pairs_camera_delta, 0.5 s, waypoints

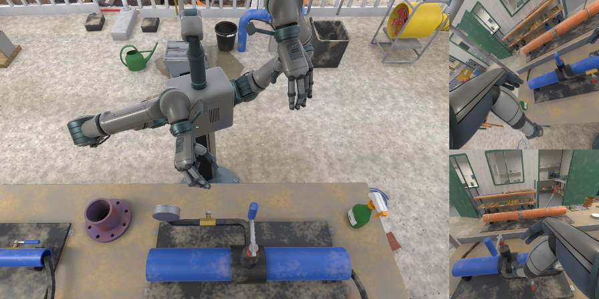R -42 71 689, 64 63 45, -35 75 -56, 51, tips 15 14 122, 24 81 123, 6 79 123, -8 32 78, -19 32 71. L 164 -159 687, 0 56 83, -37 -77 52, 93, tips 15 10 122, 21 -103 119, 4 -105 123, -13 -106 119, -28 -102 98. Camera 1062, 0 -56 -83

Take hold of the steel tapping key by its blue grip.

R: position x=+66 y=+80 z=+29 rotation rx=-4.3 ry=+13.8 rz=-7.2 grip=-9 thumb thumb_x=+0 thumb_y=+5 thumb_z=+0 index index_x=-1 index_y=-1 index_z=+0 middle middle_x=+0 middle_y=-3 middle_z=-1 ring ring_x=+0 ring_y=-1 ring_z=-1 little little_x=+1 little_y=+0 little_z=-1 | L: position x=+0 y=+0 z=+0
